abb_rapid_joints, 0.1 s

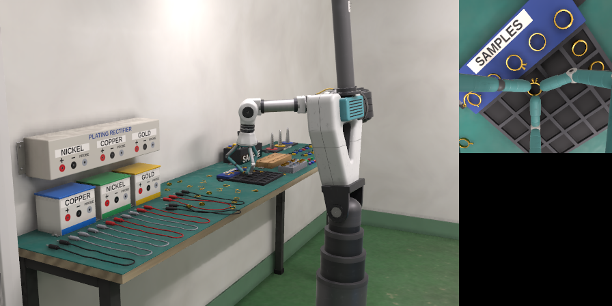R joints 88 61 -86 91 -100 84 6, 584 -341 -2, 8 -7 -99, -91 -42 -5, 15, tips 0 -14 166, 12 6 167, -13 7 167. Torso joints 262. Base. Camera -594 1527 542, 55 -81 -19, -83 -56 0
MoveAbsJ [88.3,61.2,-86.1,91.2,-100.2,84.4,6.0], vmax, fine, tool0;
g_MoveTo 15.3;
Set_thumb [0.0,-13.7,166.3];
Set_index [12.1,6.4,166.9];
Set_middle [-12.8,7.3,166.8];
Set_torso [262.1];
Set_base [0.0,0.0,0.0];

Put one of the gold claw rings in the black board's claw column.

MoveAbsJ [87.8,61.1,-86.2,91.1,-100.7,83.7,6.1], vmax, fine, tool0;
g_MoveTo 15.6;
Set_thumb [0.0,-14.7,166.3];
Set_index [13.1,6.4,166.9];
Set_middle [-13.8,7.3,166.8];
Set_base [0.0,-0.1,0.0];
